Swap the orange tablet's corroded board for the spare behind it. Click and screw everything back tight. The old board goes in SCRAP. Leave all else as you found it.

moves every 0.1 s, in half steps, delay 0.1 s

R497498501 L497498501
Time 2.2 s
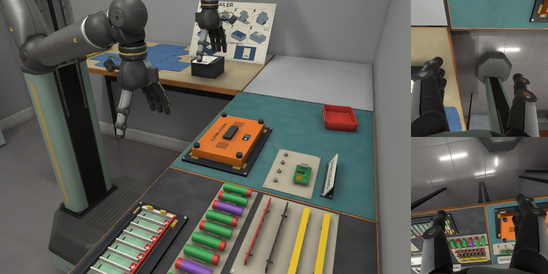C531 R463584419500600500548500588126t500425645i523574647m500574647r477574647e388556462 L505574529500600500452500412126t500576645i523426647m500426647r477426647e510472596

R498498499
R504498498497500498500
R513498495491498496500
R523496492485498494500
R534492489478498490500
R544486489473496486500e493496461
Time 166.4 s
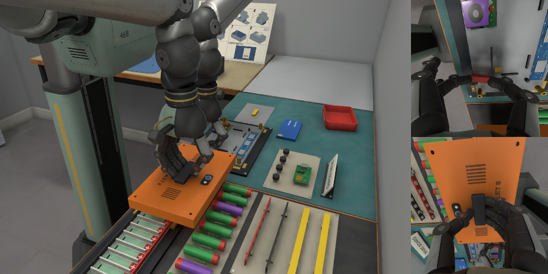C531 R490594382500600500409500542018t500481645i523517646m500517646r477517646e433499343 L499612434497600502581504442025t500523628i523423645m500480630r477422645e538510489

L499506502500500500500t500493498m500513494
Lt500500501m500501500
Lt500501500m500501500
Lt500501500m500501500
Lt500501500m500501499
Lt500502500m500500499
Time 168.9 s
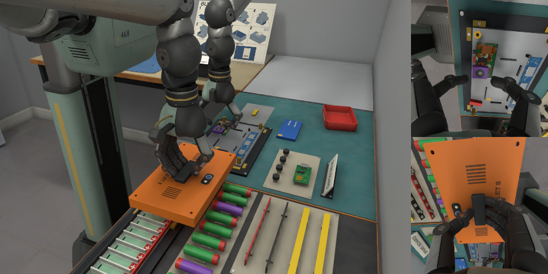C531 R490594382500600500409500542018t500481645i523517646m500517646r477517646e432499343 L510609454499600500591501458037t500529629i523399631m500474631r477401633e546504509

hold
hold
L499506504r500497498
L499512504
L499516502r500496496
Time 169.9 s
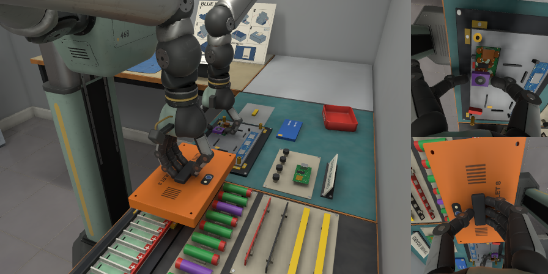C531 R490594382500600500409500542018t500481645i523517646m500517646r477517646e432499343 L510613454500600500591500458037t500528629i523398629m500474631r477398630e546507508

Lt500498500m500502500
Lt500495500m500505500
Lm500505500
Lm500505500
Lt500499500m500505500
Lt500502500m500505500
Lt500497498i500501501m500508496r500501501
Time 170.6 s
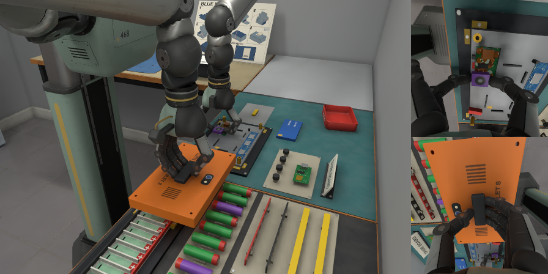C531 R490594382500600500409500542018t500481645i523517646m500517646r477517646e432499343 L510613455500600500591500458028t500525629i523398629m500479631r477398629e546507508

Lt500486493i500505504m500522486r500504504
Lt500477487i500506505m500532474r500506505
Lt500476485i500506505m500535470r500506505
L502498501500500500500t500475485i500506505m500537469r500506505
L501492503i500506505r500506505
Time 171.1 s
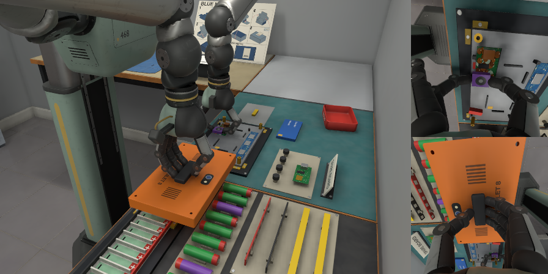C531 R490594382500600500409500542018t500481645i523517646m500517646r477517646e432499343 L509614455499600501591501458026t500523628i523403634m500480630r477403634e546507508

L499486502i500507505r500507505
L499484502t500478486i500506504m500537467
L498484503
L499484502t500479488i500503502m500537469r500504502
L499486502i500504502r500505503
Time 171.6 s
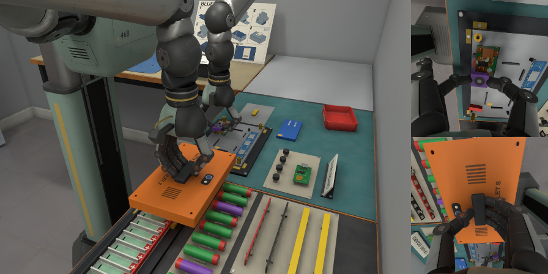C531 R490594382500600500409500542018t500481645i523517646m500517646r477517646e432499343 L510611455500600501591501458022t500521627i523411640m500481630r477411640e546506509

L499492502
Lt500479487r500505502
Li500503502r500503501
Li500504502r500503501
L499496502t500480488i500503501m500535471r500504502
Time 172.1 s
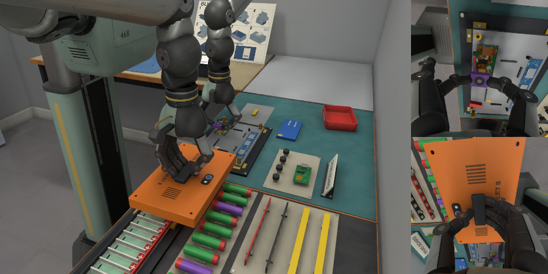C531 R490594382500600500409500542018t500481645i523517646m500517646r477517646e432499343 L509609454500600501591501458022t500521627i523416643m500481631r477418643e546504509

L495492494t500481490i500501500m500534474r500504502
L490488483499498502500t500482490i500502501m500532475
L483498471501498503500t500483491i500503501m500532476
L479512466501498503500t500484491m500531477
L485524475t500484492m500530478
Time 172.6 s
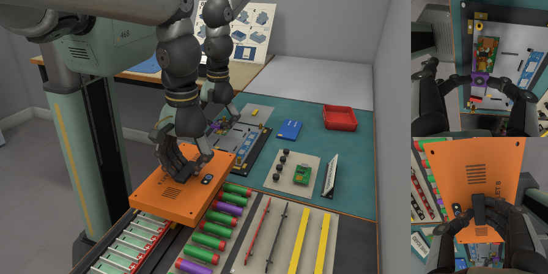C531 R490594382500600500409500542018t500481645i523517646m500517646r477517646e432499343 L508608451499600501591502459023t500521627i523420645m500481631r477422645e545504505

L494526491500498500500
L499520502
L501508503t500488494m500524485
L499502502t500496498m500509496
Lt500500499m500501501
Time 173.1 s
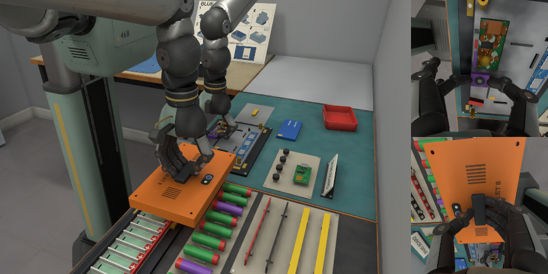C531 R490594382500600500409500542018t500481645i523517646m500517646r477517646e432499343 L506614447498600501592503460023t500522628i523422645m500481631r477422645e544509501

Lt500500499m500500501
Lt500500499m500499500
hold
Lt500502500m500497500
L498500503t500504500i500492496m500493500r500492496
